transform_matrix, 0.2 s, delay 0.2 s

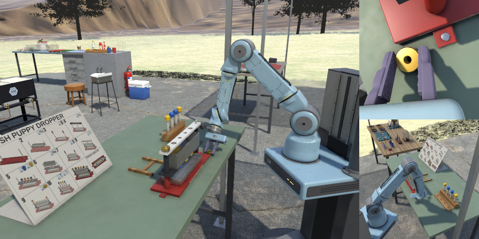R 459 -140 18, 48 47 -74, 71 -71 1, 29. Camera 798 1012 596, -17 -93 -33, -98 19 -2
matrix: 0.520 0.708 0.477 0.459 0.528 -0.706 0.473 -0.140 0.672 0.006 -0.741 0.018; gripper: 0.029

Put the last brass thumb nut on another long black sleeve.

matrix: 0.520 0.709 0.477 0.460 0.528 -0.705 0.473 -0.140 0.672 0.006 -0.741 0.036; gripper: 0.019
